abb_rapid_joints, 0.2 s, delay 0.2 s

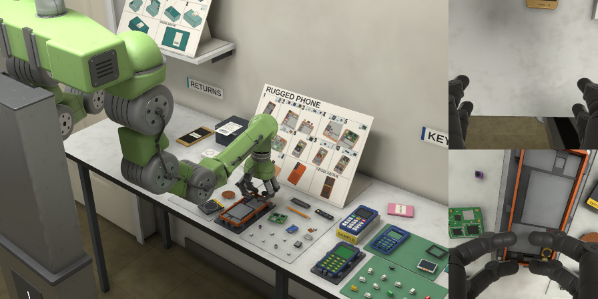R joints -2 4 35 63 138 129 33, 526 -164 42, -3 6 -100, -23 97 7, 11, tips 18 -14 130, 18 13 130, -18 13 130, -18 -13 130. L joints 19 0 76 28 131 133 -158, 531 357 164, 0 0 -100, 0 -100 0, 126, tips 18 74 147, 18 -74 147, -18 -74 147, -18 74 147. Torso joints 782. Base. Camera -617 -1088 1077, 63 59 -50, 66 -75 -3
T_ROB_R: MoveAbsJ [-2.1,3.9,34.7,62.9,137.5,128.8,33.3], vmax, fine, tool0;
T_ROB_R: g_MoveTo 11.2;
T_ROB_R: Set_thumb [18.4,-13.8,130.2];
T_ROB_R: Set_index [18.4,13.4,129.6];
T_ROB_R: Set_middle [-18.4,13.4,129.9];
T_ROB_R: Set_ring [-18.4,-13.3,129.9];
T_ROB_L: MoveAbsJ [19.5,0.1,76.5,28.3,131.3,132.6,-158.2], vmax, fine, tool0;
T_ROB_L: g_MoveTo 126.1;
T_ROB_L: Set_thumb [18.4,74.0,146.6];
T_ROB_L: Set_index [18.4,-74.1,146.5];
T_ROB_L: Set_middle [-18.4,-74.1,146.5];
T_ROB_L: Set_ring [-18.4,74.1,146.5];
Set_torso [782.0];
Set_base [0.0,0.0,0.0];

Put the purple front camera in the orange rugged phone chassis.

T_ROB_R: MoveAbsJ [-1.5,-3.0,45.1,57.6,125.9,134.4,-7.6], vmax, fine, tool0;
T_ROB_R: g_MoveTo 6.6;
T_ROB_R: Set_thumb [18.4,-12.9,129.5];
T_ROB_R: Set_index [18.4,11.5,129.2];
T_ROB_R: Set_middle [-18.4,11.0,129.4];
T_ROB_R: Set_ring [-18.4,-10.9,129.4];
Set_base [-0.1,-0.1,0.0];
